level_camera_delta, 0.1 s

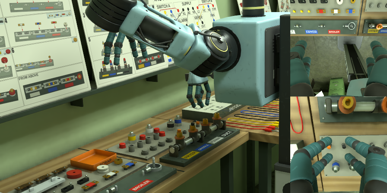R 196 484 1888, 8 99 -7, -60 -1 -80, 23, tips 19 -20 131, 19 20 131, -19 20 131, -19 -20 131. L -67 208 1404, 0 100 0, 60 0 80, 112, tips 19 66 131, 19 -66 131, -19 -66 131, -19 66 131. Base. Camera 597, -1 23 97, 100 5 0

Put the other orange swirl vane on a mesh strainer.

R505547533501500500500i500500500m500500500r500500500 L500500500 B500500500
